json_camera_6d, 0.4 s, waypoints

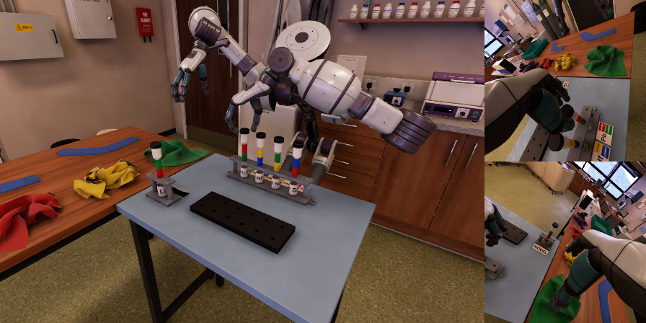R -190 -264 1027, -1 90 44, -59 35 -73, 119, tips 21 -14 152, 30 130 154, 6 130 155. L 8 -124 940, -2 89 45, 99 -6 15, 43, tips 21 -24 154, 34 -88 155, 9 -88 154. Camera 1374, 1 -90 -45
{"right": {"position": [-0.190, -0.264, 1.027], "rotation": [0.809, 0.270, -0.523, -0.588, 0.354, -0.727], "gripper": 0.119, "thumb": [0.021, -0.014, 0.152], "index": [0.030, 0.130, 0.154], "middle": [0.006, 0.130, 0.155]}, "left": {"position": [0.008, -0.124, 0.940], "rotation": [-0.156, -0.446, 0.882, 0.988, -0.056, 0.147], "gripper": 0.043, "thumb": [0.021, -0.024, 0.154], "index": [0.034, -0.088, 0.155], "middle": [0.009, -0.088, 0.154]}}

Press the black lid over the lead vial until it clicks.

{"right": {"position": [-0.190, -0.264, 1.027], "rotation": [0.808, 0.270, -0.523, -0.588, 0.353, -0.727], "gripper": 0.119, "thumb": [0.021, -0.014, 0.152], "index": [0.030, 0.130, 0.154], "middle": [0.006, 0.130, 0.155]}, "left": {"position": [0.017, -0.144, 0.932], "rotation": [-0.150, -0.447, 0.882, 0.989, -0.059, 0.138], "gripper": 0.052, "thumb": [0.022, -0.021, 0.153], "index": [0.033, -0.094, 0.154], "middle": [0.009, -0.094, 0.154]}}
